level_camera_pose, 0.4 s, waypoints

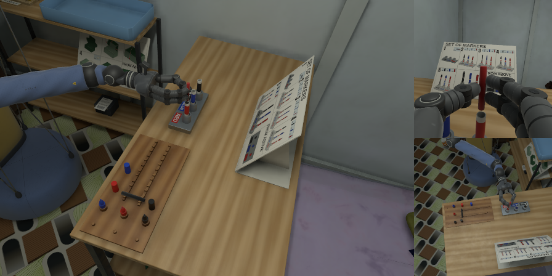R -20 718 830, 97 -1 -23, -23 0 -97, 6, tips 0 -16 176, 15 13 178, -15 13 178. Base. Camera 886, 6 76 65, 100 -8 0
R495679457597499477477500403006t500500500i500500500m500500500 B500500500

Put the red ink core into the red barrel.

R495681457597499477477501403000t500504499i500497499m500497499
